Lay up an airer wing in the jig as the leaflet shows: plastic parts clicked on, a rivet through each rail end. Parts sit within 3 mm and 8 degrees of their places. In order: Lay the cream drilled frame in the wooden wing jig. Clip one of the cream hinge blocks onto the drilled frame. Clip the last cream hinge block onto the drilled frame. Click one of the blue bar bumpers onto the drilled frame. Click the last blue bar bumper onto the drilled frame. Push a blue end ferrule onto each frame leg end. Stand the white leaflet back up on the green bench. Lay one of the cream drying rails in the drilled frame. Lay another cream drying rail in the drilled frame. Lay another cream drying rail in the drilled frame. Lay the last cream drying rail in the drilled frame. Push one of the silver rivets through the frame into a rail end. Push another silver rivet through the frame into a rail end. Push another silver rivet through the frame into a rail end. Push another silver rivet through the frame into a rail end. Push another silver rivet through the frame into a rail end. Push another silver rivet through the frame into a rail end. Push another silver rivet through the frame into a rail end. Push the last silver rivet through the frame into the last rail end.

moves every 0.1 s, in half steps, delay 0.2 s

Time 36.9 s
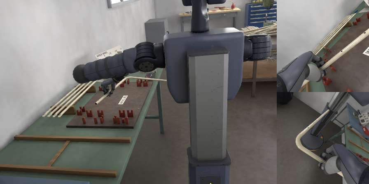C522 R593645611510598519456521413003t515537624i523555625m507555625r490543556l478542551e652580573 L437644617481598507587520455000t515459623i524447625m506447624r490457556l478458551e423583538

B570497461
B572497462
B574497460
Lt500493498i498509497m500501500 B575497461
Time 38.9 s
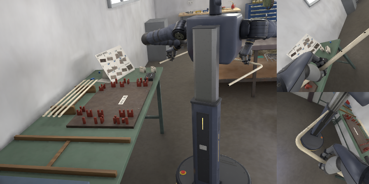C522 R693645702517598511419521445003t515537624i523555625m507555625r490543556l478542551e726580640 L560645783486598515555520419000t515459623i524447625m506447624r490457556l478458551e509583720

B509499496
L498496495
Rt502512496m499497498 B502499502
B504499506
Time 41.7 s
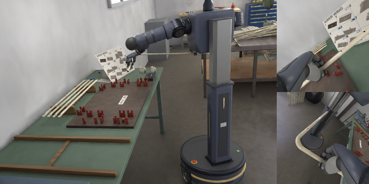C522 R611645811503598521489521403002t515538624i523555625m506554625r490543556l478542551e679580797 L464644762480598499597520489000t515459623i524447625m506447624r490457556l478458551e478583683

B547505585
B547505586
B547505586
B547505585
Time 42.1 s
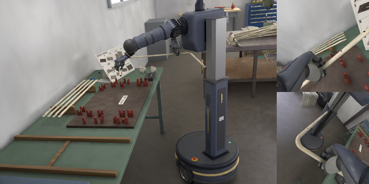C522 R572645824497598521515521403002t515538624i523555625m506554625r490543556l478542551e641580827 L442644738481598494597520515000t515459623i524447625m506447624r490457556l478458551e476583666

B546505584
B545505583
B545504582
B544504581
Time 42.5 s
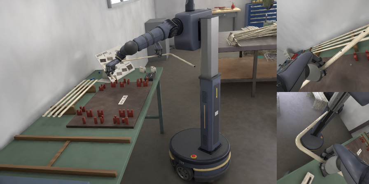C522 R529645826492598519539521410002t515538624i523555625m506554625r490543556l478542551e595580847 L426644709483598489590520539000t515459623i524447625m506447624r490457556l478458551e478583648

B543504580
B542504578
B541504574
B540504572
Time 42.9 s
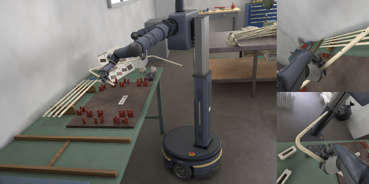C522 R489645817488598517561521423002t515538624i523555625m506554625r490543556l478542551e548580855 L420644678486598485577520561000t515459623i524447625m506447624r490457556l478458551e485583632

L502498501 B538504568
B536503564
B535503560
R503498500 L501498501 B533503557
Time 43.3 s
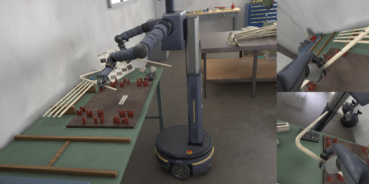C522 R456645800484598513577521439002t515538624i523555625m506554625r490543556l478542551e505580850 L420644649490598483561520577000t515459623i524447625m506447624r490457556l478458551e495583619

B531502554
B529502549
B528502545
B525502542
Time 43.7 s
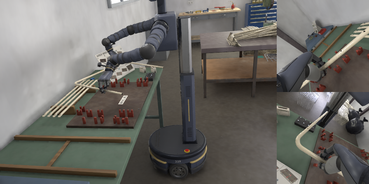C522 R432645781482598510587521455002t515538624i523555625m506554625r490543556l478542551e470580840 L426645626494598481545520587000t515459623i524447625m506447624r490457556l478458551e505583611

L501498502 B523501536
B520501533
B518501530
B516501527
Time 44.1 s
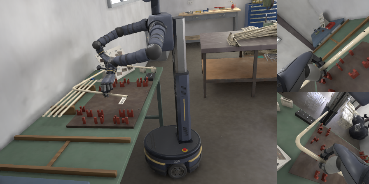C522 R415645762480598507593521470002t515538624i523555625m506554625r490543556l478542551e441580824 L433645607497598480531520593000t515459623i524447625m506447624r490457556l478458551e514583605

R503498501 L501498502 B514501522
L499498503 B511501518
R502498504 B508500515
L500496504 B506500511
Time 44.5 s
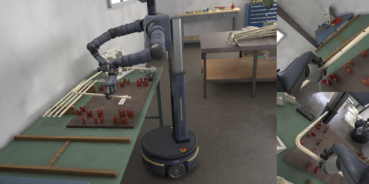C522 R408645752480598506595521477002t515538624i523555625m506554625r490543556l478542551e431580818 L438645599498598480523520595000t515459623i524447625m506447624r490457556l478458551e518583603

B504500508
hold
hold
hold
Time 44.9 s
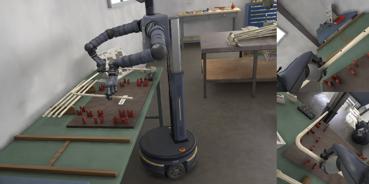C522 R405645748480598505596521480002t515538624i523555625m506554625r490543556l478542551e426580814 L439644596499598480520520596000t515459623i524447625m506447624r490457556l478458551e519583602

R497512499502500495500 L495516498500500496500 B500500500
R490532497503500490500 L486538497503502490500
R485556495504502488500 L478562494505502487500
R484570493505502487500 L475578493505502487500
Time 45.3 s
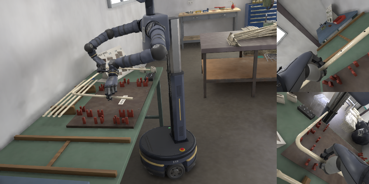C522 R405646748481598505596520480002t515538624i523555625m506554625r490543556l478542551e426580813 L439645596500598480520519596000t515459623i524447625m506447624r490457556l478458551e518584603

R490572496504500490500 L485580495502502490500
R495564498502500495500 L493570499501500493500
R500546500 L500548500
R501528502e502510490 L501528502
